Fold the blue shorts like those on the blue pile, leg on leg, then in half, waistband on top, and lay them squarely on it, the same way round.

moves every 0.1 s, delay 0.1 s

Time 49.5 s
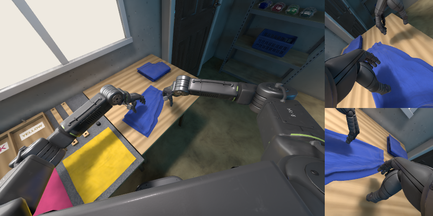C554 R506630357499600495461504592063t513502605i518577605m503578605r489578602l477578591e586574310 L466633351510599494446501416060t513497604i518425605m503425605r490424602l477423591e406596273 E489554

R490501494501514502500 L490502521
L495501511
hold
hold
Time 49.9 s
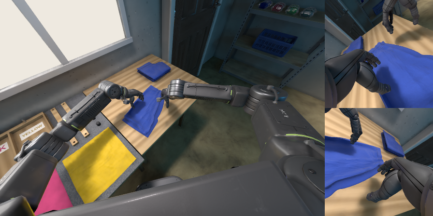C554 R503631355497600496472503596062t513502605i518577605m503577605r489578602l477578591e583576310 L464634356512599494442502418059t513497604i518425605m503425605r490424602l477423591e408594276 E489554

L500499499
hold
R497501498501503500500m500499500r500499500l500501500 L498501504500501500500t500499500r500501500
R493502495502509501500 L494503512500503500500
R489503493502515502500t500501500i500499500r500499500l500499500 L492505519499505500500t500498500i500501500m500501500r500501500l500501500
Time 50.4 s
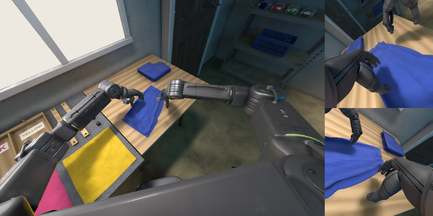C554 R503631355497600496473503596062t513502605i518577605m503577605r489578602l477578591e583576311 L464634357512599495442502418059t513496604i518425605m503425605r490425602l477423591e408594276 E489554

R487504492502519502500r500499500l500499500e481508506 L491506522500505500500t500499500
R486504492502520502500t500503500i500498500m500499500r500499500e478504508 L491507521500505499500t500499500i500501500m500501500r500501500l500501500
R486505491502520502500t500501500i500499500r500499500l500499501e476499510 L493506518500505499500i500501500m500501500
R485504491502519503500t500502500i500498500r500499500l500500501e475492512 L494505513
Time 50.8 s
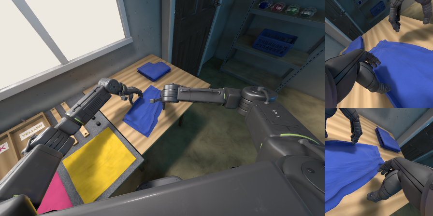C554 R499632353494600499494500600059t513504605i518575605m503576605r489576602l477577591e576579313 L461637364512599493437502422057t513495604i518426605m503426605r490426602l477425591e413592281 E489554

R485505491502518503500t500499500i500499500m500499500l500499501e472479517 L497503507
R485505492502517503500t500501500r500499500e468468520
R487505493502517502500t499500500m500499500e464463520
R488505493502517502500t500501500m500499500r500499500e462463517
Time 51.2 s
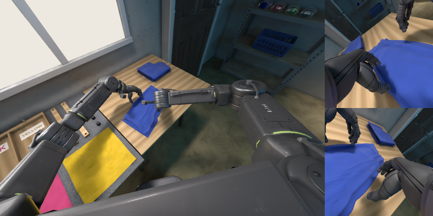C554 R494634351491600503514499599058t513504605i518574605m503575605r490575602l477576591e566571318 L460638367512599492435502424056t513495604i518427605m503427605r490426602l477425591e415591283 E489554

R489505494501516502500r500499500e462467513 L500499499
R490504494501515502500i500499500m500499500r500499500e464474509
R491504495501514501500e466479506
R491504495501513501500m500499500r500499500l500499500e468484504
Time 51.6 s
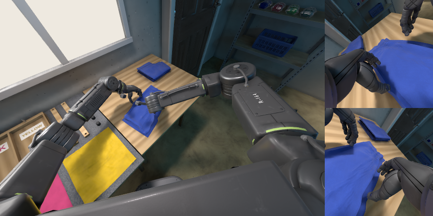C554 R490636349489599506532498595056t512505605i518574605m503574605r490574602l477576591e555561322 L460638367512599493435502424056t513495604i518427605m503427605r490426602l477425591e415591283 E489554

R491504495501511501500e471487502
R493503496501509501500e478490501
R496501497
hold
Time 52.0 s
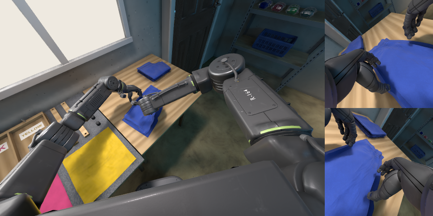C554 R487637348489599508542497591056t512505605i518573605m503574605r490574602l477575591e548558323 L460637367512599493435502424056t513495604i518427605m503427605r490426602l477425591e415591283 E489554

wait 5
R501500499
hold
hold
R500502500 L501502498
R500505500e495498500 L502505498
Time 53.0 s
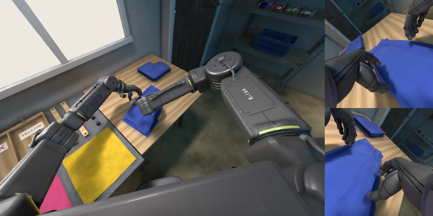C554 R487637348489599509544497590056t512505605i518573605m503573605r490574602l477575591e547557323 L460637367512599493435502424056t513495604i518427605m503427605r490426602l477425591e415591283 E489554

R499509500499500499500e490498499 L502509497e504500501
R499511501e489499499 L502511497
R499513501499500499500e491502499 L502513497
R499514500499500499500 L502515498
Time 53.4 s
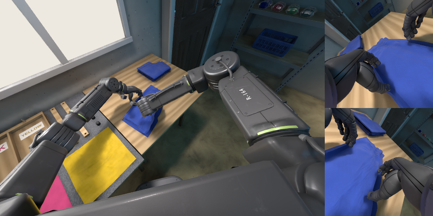C554 R487641348490599508544498590056t512505605i518573605m503573605r490574602l477575591e544557322 L460641367512599492435502424056t513495604i518427605m503427605r490426602l477425591e416592283 E489554

R500514500499500499500 L502514498
R500512500499500499500 L501512499
hold
R500503499 L501503499
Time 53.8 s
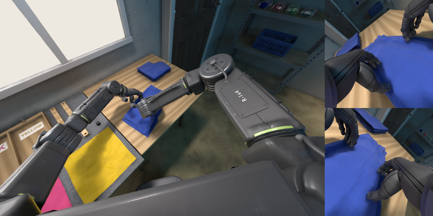C554 R487645348491599506544498590056t512505605i518573605m503573605r490574602l477575591e542559322 L461645366512599492435502424056t513495604i518427605m503427605r490426602l477425591e417593283 E489554

hold
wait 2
R501500499 L501500498
R501501499 L501501498
R500502499 L501503498
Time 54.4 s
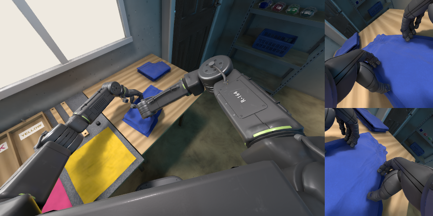C554 R486645348491599506544498590056t512505605i518573605m503573605r490574602l477575591e542559322 L461645366512599493435502424056t513495604i518427605m503427605r490426602l477425591e417593283 E489554

R500503500 L501503499
R500503500 L501503499
R500503499 L501503499
R500503499 L501503498
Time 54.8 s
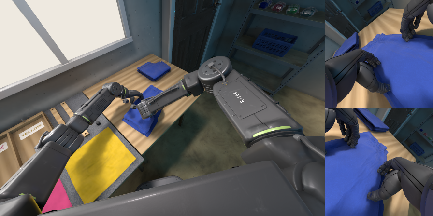C554 R486646348491599506544498590056t512505605i518573605m503573605r490574602l477575591e542560322 L461646366512599493435502424056t513495604i518427605m503427605r490426602l477425591e418594283 E489554

L501503498
L500503498
L500502499
R500501500t500501500
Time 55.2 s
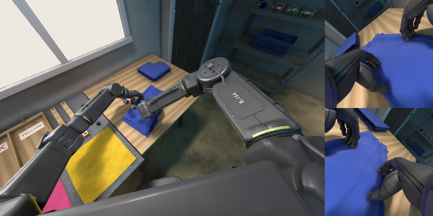C554 R486647349491599506544498590056t512505605i518573605m503573605r490574602l477575591e542561322 L461647366512599493436502424056t512495604i518427605m503427605r490426602l477425591e418594283 E489554

R500502500
hold
L500502499
Rt501501500 Lt500499501r499501499
R500502499500500500500
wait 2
Li500501500r500501501l500501500
R501501500 Lt500493500i500505500m500502500r500505501l500506500
Lt501485499i500509500m500505500
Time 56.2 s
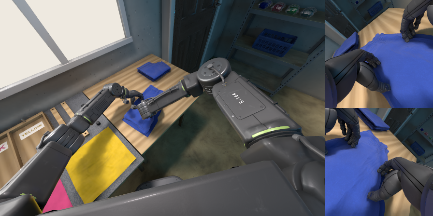C554 R486647349491599506544499590055t512506604i518573605m503573605r490574602l477575591e541561322 L461647367512599493435502424054t513494605i518428605m503427605r489429602l477427592e418594283 E489554

R500502500t501501500 Lt501481498i500510500m500506500r500504500
Rt501502500i500498500m500498500r500498500l500499500 L501503499i500509499m500507499r500505500l500504500
Rt501509500i500495500r500494500l500494500 Li500507499m500508499r500509500l500508500
Rt501517499i500491500m500496500r500494500 Lt500498499i500505499m500508500r500510500l500509500
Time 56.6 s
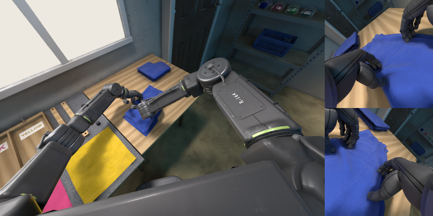C554 R486647349491599506544499590055t512506604i518573605m503573605r490573602l477574591e541561322 L461647367512599493435502424030t514478604i518438605m503433604r489434602l477433591e418594283 E489554

Rt501520498i500490500m500495500r500495500l500496500 Lt499501500i500503500r500509500l500507500
R501503500m500495500r500495500l500496500 Lt499502501l500504500
Rt500507499i500495499m500494499r500494500l500494500 Lt499505501i500497501m500499501r500500501l500499501
Rt500501501i500496500m500495500r500493500l500493500 Lt499509501i500492501m500495501r500492500l501494500
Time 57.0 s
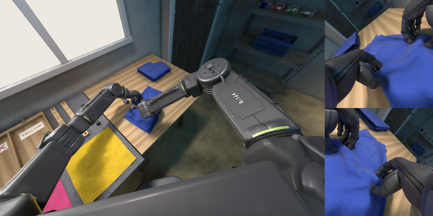C554 R486648349491599506544498590030t514523603i518564605m503568605r490566602l477567592e541561322 L461647367512599493435503424025t513478604i518442605m503439604r489443602l477441592e418594283 E489554

Rt499498501m500496500r500494500l500494500 L499502498t499512501i500489501m500492501r500489500l501490500
Rt499497501 Lt500512501i500491500m500491501r500488500
Rm500497501r500496500l500497500 Lt500510501i500493500m500492501r500491500l500494500
Lt500509500i500497500m500494501r500493500l499496500
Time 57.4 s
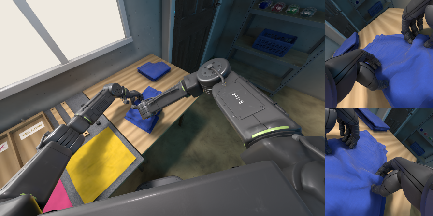C554 R486648349491599506544498590026t514523603i518561605m503564605r490559602l477560592e541561322 L461647367512599493436503424043t513487605i518431605m503432605r490432602l477432592e418594283 E489554

R500503499t499497501m500498500l500498500 Li500499500
Lt499501500i500503500m500500501r500501500l500501500
Rt499495501i500501500m500501500r500502500l500502500 Lt500493500i500502500m500501500r500507500l500505500
Rt499491501i500505500m500503500r500507500l500507500 L500503499t501480497i500508499m500504499
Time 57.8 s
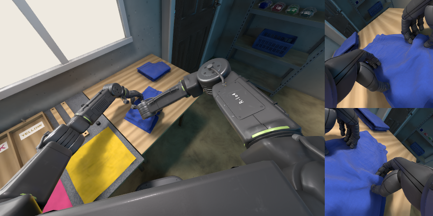C554 R486648349491599507544498590026t513523604i518561605m503563605r490557602l477558592e541561322 L461647367512599493436502424048t513491605i518431606m504431605r490430602l477431592e418594283 E489554

Rt499488501i500507500m500505500r500510500l500511500 Lt502469493i500513498m500508499
Rt499488501m500505500r500509500 Lt502472492i500514498m500509499r500504500l500503500
Rt499488500i500505500m500504500 Lt500488497i500508499m500508500r500507500l500506500
R500502498t499488500i500504500 Lt499501501m500506500r500509500l500508500
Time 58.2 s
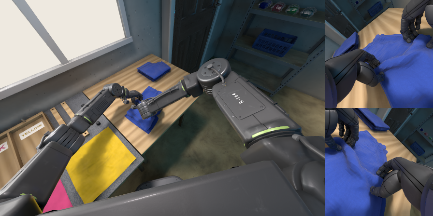C554 R486648349491599506544498590037t513517604i518566605m503567605r490567602l477569592e541561322 L461648367512599493435503424011t515463599i518443604m504437604r490435602l477435592e418594283 E489554

Rt499489500m500502500 L500503498t499507503i500501500r500508500l500507500
Rt499493501i500500501m500500501r500498500l500499500 Lt499506503i500500501m500503501
R501503499t500505500i500497500r500495500l500495500 Lt499508503i500497501m500500501r500501500l500499500
Rt501517498i500492499m500496499 Lt499513503i500493501m500495501r500494500l500493500
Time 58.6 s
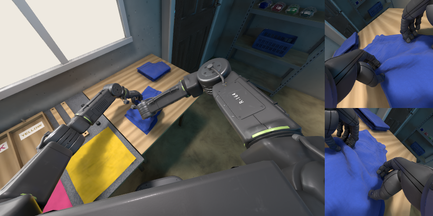C554 R486647349491599506544499590045t513510604i518568606m504568605r490566603l477568592e541561322 L461648367512599493435503424015t513470602i518444605m504442604r490443602l476442592e418594283 E489554

Rt502528495i500487498m500494499 Lt499516502i500491501m500493501r500491500l500490500
Rt502527493i500487498m500493499r500498500l500498500 Lt499515501i500492500m500493501r500491500
R500502500t501513497i500492499m500494500r500496500l500496500 L500503499t499514500i500494500m500493501r500493500
Rt499501501m500495500r500494500l500494500 Lt499512500i500496500r500495500
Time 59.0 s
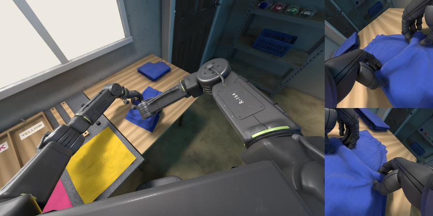C554 R486648349491599506544498590011t515536600i518557604m504562604r490562602l476563592e541562322 L461647367512599493436503424036t513484604i518435605m504436604r490435602l476433592e418594283 E489554

R500502499t499495503i500498500r500494500l500494500 Lt500510500i500498500m499495501r499496500
R500503499t499494503i500499501r500495500 L500502499i500501500
Rt499495502i500500501r500496500l501497500 Lt500505501m499496502r499498501
Rt499495502m500499501 Lt500495501i500502500m500499501r500504501l501504500
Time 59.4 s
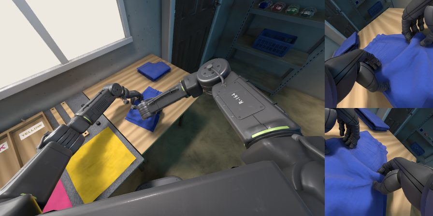C554 R486648349491599507544498590014t514531602i518556605m504559604r490555603l477557592e541562322 L461647367512599493436502424046t513491604i518434605m503434605r489432602l476432592e418594283 E489554

Rr500498500l500498500 L500503499t500485499i500505500m500502500r500507500
R500503499t499495501r500498500l500498500 Lt501476496i500509499m500505499
Rm500498500 Lt501477495i500510498m500506499r500505500l500502500
Lt501487497i500507499r500504500l500503500
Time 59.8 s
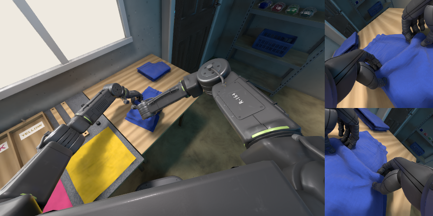C554 R486648349491599507544498590015t513529603i518555605m504559605r490553603l477555592e541562322 L461648367512599493435502424024t513475603i518440605m503437604r489437602l477436592e418594283 E489554

Rt499494501i500503500m500500501r500502500l500502500 Lt500499500i500501500m500502501r500502500l500501500
R500502498t499489502i500506501m500503501r500508500l500508500 Lt499511503i500496501m500498501r500499500l500498500
Rt499487502i500508501m500505501r500509500l500511500 Lt499517503i500493501m500497501r500496500l500496500
Rt500487501i500508500m500505500r500509499l500509500 Lt499515502m500497501
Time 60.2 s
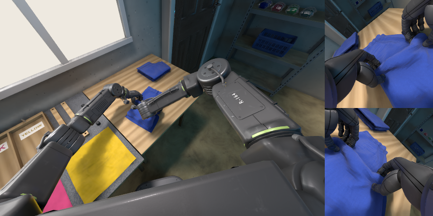C554 R486648349491599507544498590021t513525604i518558605m504560605r490558603l477559592e541561322 L461648367512599493435503424021t513473603i518441605m503439604r489439602l477437592e418594283 E489554

Rt500488501i500507500m500505500 Lt499512502i500495501m500497502r500497500
Rt500489500r500503500 Lt499510501i500496500m500497501r500497501
Rt499490500i500503500m500503500 Lt499508501i500497500m500496502
Rt499496500i500499500m500499500r500498500l500498500 Lt500501500i499500500m500498501r500502500l500502500
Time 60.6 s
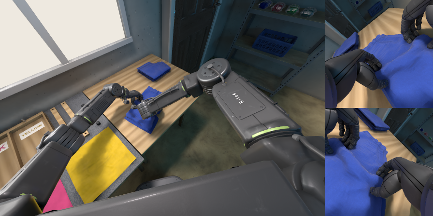C554 R486648349491599506544498590036t513516604i518565605m504564605r490565602l477566592e541561322 L461647367512599493436503424037t513485604i518435605m503437605r489436602l477434592e418594283 E489554

Rt500508500i500496500r500495500l500495500 Lt500491499i500505500m500501500r500506500l500506500
Rt501521496i500490498m500495499 Lt501480496i500511498m500504499r500506500
Rt503533489i499484496m500492498 Lt502471492i500515497m500507499
Rt503531487i499484496m500491498r500497500l500498500 Lt502477492i500512497m500507499r500504500l500502500
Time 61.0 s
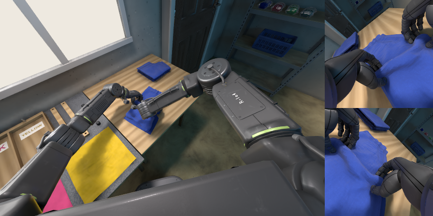C554 R486648349491599506544498590013t514532601i517556603m504560604r490560602l477561592e541562322 L461648367512599493435503424014t514469601i518445604m503440604r489440602l477440592e419594283 E489554

Rt501516494i500490498m500493499r500496500l500496500 Lt501490497i500506499m500506500r500505500l500504500
R500502499t500504500i500494499m500496500r500496500l500496500 Lt500500501i500503500m500503500r500505500l500505500
Rt500500502i500496500r500495500l500496500 Lt499503502i500502501r500505500
R500503499t500498502i500497500m500497500r500496500l500496500 L499503498t499504502i500501501m500502501r500504500l500503500
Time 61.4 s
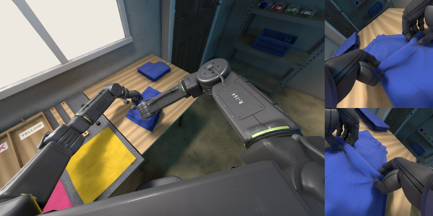C554 R486648349491599507544498590007t514537600i517555604m504557604r490556602l477558592e541562322 L461648367512599493435503424008t514466601i518446604m503444604r489445602l477444592e418594283 E489554

Rt500496502i500499501m500498501r500496500 Lt499504502r500504500l500503500
Rl500498500 Lt499503501m500501501
Rt499495501i500501500m500500501r500501500l500501500 Lt500504501i500499500m500499501r500501500l500499500
Rt499491502i500503500m500501500r500504500l500504500 Lt499507501i500496500m500497500r500496500l500495500
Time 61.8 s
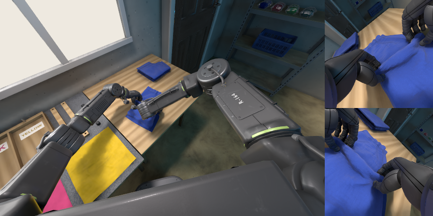C554 R486648349491599507544498590009t514533602i517554605m503556605r490552602l476554592e541562322 L461648367512599493435503424012t513470603i518447605m504445604r489448602l477447592e418594283 E489554

Rt499488502i500504500m500502500r500506500l500506500 Lt499509502i500495501m500496501r500494500l500493500
R500503499t499488502i500505501r500505500 Lt499509501r500494500l500494500
Rt499488502m500502501 Lt500508501i500496500r500494500
Rt499489502i500504501m500502501 Lt500508501i500497500m500497502r500495500
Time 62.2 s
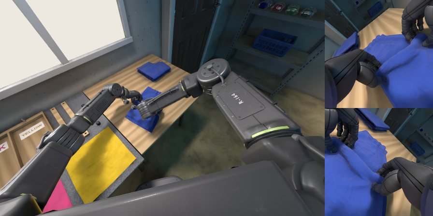C554 R486648349491599507544498590018t513526603i517557605m503558604r490558602l476560592e541562322 L461648367512599493435503424021t513476604i518443606m504443604r490443602l477440592e418594283 E489554

Rt499489502 Li500497500
Rt500495502i500500501m500499501r500498500l500499500 Lt499502501i500499500m500498501r500501501l500502500
Rt500505500i500497500m500499500r500495500l500495500 Lt500493499i500504499m499500500r500506501l500506500
R500503499t501513497i500493499m500496499r500495500 Lt501484496i500508498m500502499r500506500
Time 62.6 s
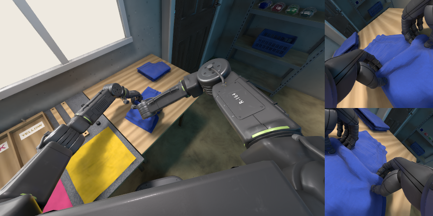C554 R486648349491599506544498590022t513523604i517557606m503558605r490557602l476559592e541562323 L461647367512599493436503424024t513479604i518442605m504443605r490442602l477442592e418594283 E489554

Rt501517494i500491497m500495498r500495500l501495500 L500503499t502478493i500511497m500504499r500505500
Ri500492498m500495499l501497500 Lt502480492i500510497m500505499
R501502499t501508498r500497500l500497500 Lt502482492i499511497m500506499r500503500l500502500
Rt501509497i500494498m500497499 Lt502480490i499513496m500507498r500503500
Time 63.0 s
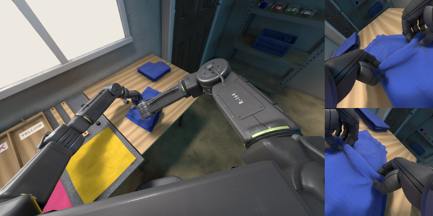C554 R486648349491599506544498590007t514534601i518552604m503554604r490552602l477553592e541562322 L461647367512599493435503424006t514465601i518448604m503446604r490446602l477446592e418594283 E489554

R500503498t502519491i499488496m500493498 L499503498t502478488i499515495m500508498r500504500l500502500
Rt502517492r500498500l500499500 Lt502480489i500514495r500504500l500503500
Rt501514494i499490497m500495499 Lt501485493i500511497m500506499r500504500
Rt502516493i500488497m500494499l500498500 Lr500504500l500502500
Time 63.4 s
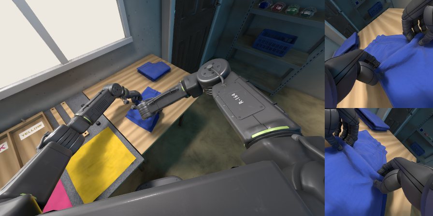C554 R486648349491599507544498590005t514535602i517552604m503553604r490550602l476552592e541562322 L461648367512599493435503424004t514464601i518448604m503448604r490448602l476448592e418594283 E489554

Rt502518491i500487496m501494498r500499500 L500504499t501485494r500504500l501502500
Rt503522488i500484494m501492497r500498500l500498500 Lt502482491i499513495m501506498
Rt503525486i499482493m501491497 Lt502477488i499515494m501508497r500505498l500502500
Rt504527483i499481492m500490496 L499503498t503473484i499518493m501509497r501506498
Rt504529481i499479491m500489496r500498500l501499500 Lt504470481i499520491m500510496r501506498
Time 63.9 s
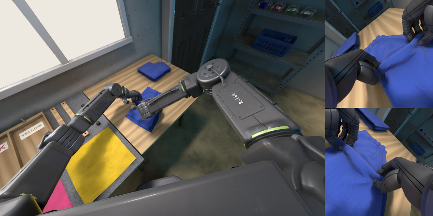C554 R486648349491599507544498590003t514536602i517552605m504552604r489548603l476549592e541562322 L461648367512599493435503424003t514465602i518449605m504450604r489451602l477451592e418594283 E489554

Rt504530481 Lt504470480
Rl500499500 Lt504469480i498521491l500501500
Rt505530480i500478490m500489495r500498499l500499500 L499504499m501510496
Rt505531480l500498500
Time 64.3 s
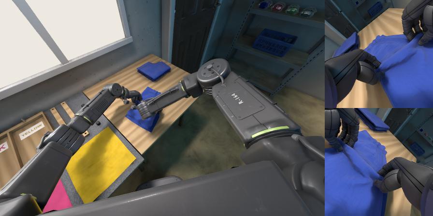C554 R486648349491599507544498590003t513536602i516552605m503551605r489547603l477549592e541562322 L461648367512599493435503424002t515464602i520449605m503451604r490454602l476452592e418594283 E489554

Ri500477490 L500503499t503468479i495522490m501511496r500504499l500501500
Rm501488495
hold
Rr500498500 Lr500504498l501501500
hold
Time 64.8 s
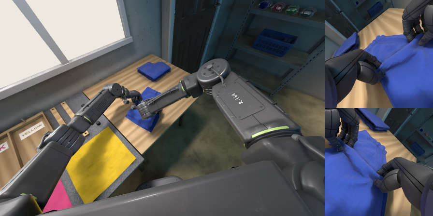C554 R486648349491599507544498590002t514536602i518552605m502551605r489546603l477547592e541562322 L461648367512599493435503424002t516465602i520449605m503451604r490455601l477454592e419594283 E489554

hold
R501500499 L499501498
R501497499t505532479 L499498498
R501493499 L500494499
R501489499 L500490499
R501485499i498476489m502488495l500499500 L500485499m501511495
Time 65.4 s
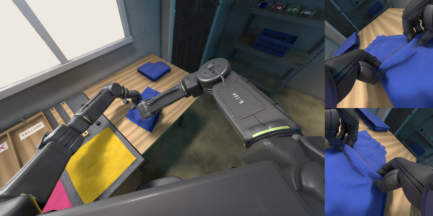C554 R486647348491599506544498590002t514536602i518552605m502550605r489546603l477547592e542560322 L461647366512599493435502424002t516465602i520449605m503451604r489456601l477454592e418594282 E489554

R501483499 L500482498t503467478i497523489
R500481499i498476489r500498499e502488501 L501480498
R500480499e502487501 L501480499
R500479499e501486501 L501479499500501500500
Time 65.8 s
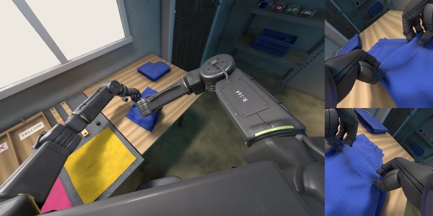C554 R486642348491599506544498590002t515536602i519552606m504550605r489545602l477546592e543557322 L461642366512599493435502424002t515464602i517449605m504451605r489457601l477454592e416592282 E489554

R501479500i498476489e501485501 L500479499
R501479499m500488494e499481501 L500478499
R501478499e497476500 L501477499e498496503
R500479499e498478500 L501479499e496494504
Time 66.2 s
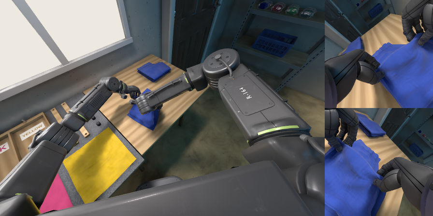C554 R486636348491599506544498590002t514536602i517552606m504550605r489545602l477546592e544552323 L461636366512599493435502424002t515464602i516449605m504451605r489457601l477454592e414591283 E489554

R500480499e500483500 L501480499
R500486499e501490500 L500486499e497493503
hold
hold
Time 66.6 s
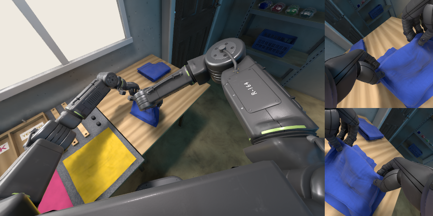C554 R486630349491599506544498590002t514536602i517552606m503550605r489545602l477546592e544547323 L461630366512599493435502424002t515464602i516449605m504451605r489457601l477454592e413589284 E489554

hold
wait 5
R501498499 L501498499
R501494499e500495500 L501493499e502494501
R501487499e500488500 L501486499e502487501
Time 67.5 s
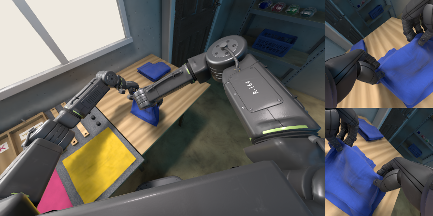C554 R486629348491599506544498590002t514536602i517552606m503550605r489545602l477546592e544546322 L461629366512599492435502424002t515464602i516449605m504451605r489457601l477454592e413588284 E489554

R501478499e500480500 L500478498e502479501
R501471499e500473500 L500471498e501473501
R501466499e501470500 L500466498e501470502
R500467499e500470500 L501467499e501470502
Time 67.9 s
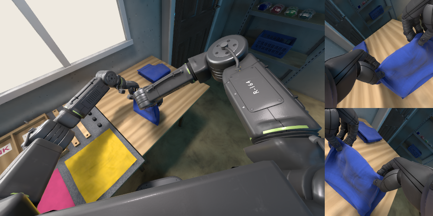C554 R486629348491599506544498590002t514536602i517552606m503550605r489545602l477546592e544546322 L461629366512599493435502424002t515464602i516449605m504451605r489457601l477454592e413588283 E489554

R500469499e500472500 L501469499e502471502
R500471499e500473500 L501471499e502472502
R501472499e500474500 L501471499e502472502
R501473499e500474500 L501472499e502473502
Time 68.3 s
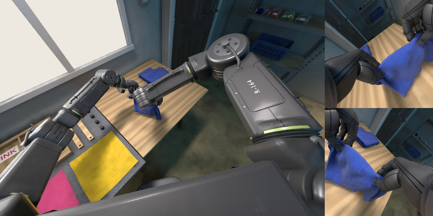C554 R486628348491599506544498590002t514536602i517552606m503550605r489545602l477546592e544545322 L461628366512599492435502424002t515464602i516449605m504451605r489457601l477454592e412588284 E489554

R501473499e500475500 L500472499e502473501
R501473499e500474500 L500472499e502473501
R501473499e499475500 L500473499e502473501
R501474499e499475500 L501474498e502473501
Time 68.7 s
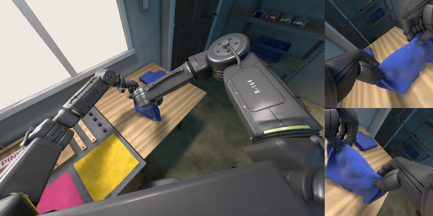C554 R486628348491599506544498590002t514536602i517552606m503550605r489545602l477546592e544545322 L461627366512599493435502424002t515464602i516449605m504451605r489457600l477454592e412588284 E489554

R500474499e499475500 L501474498e503473501
R500478499e498477500 L501477498e504473501
R500484499e498483500 L501484499e504480501
hold
